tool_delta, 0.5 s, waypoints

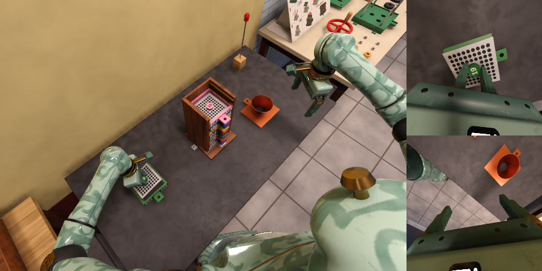R 334 595 456, -1 100 -1, -17 1 99, 110. L -249 828 246, 17 99 0, 25 -4 -97, 27. Base. Camera 895, -1 88 47, 100 1 0

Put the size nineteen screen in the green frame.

R500500500500500500500 L494501527500499501487 B500500500
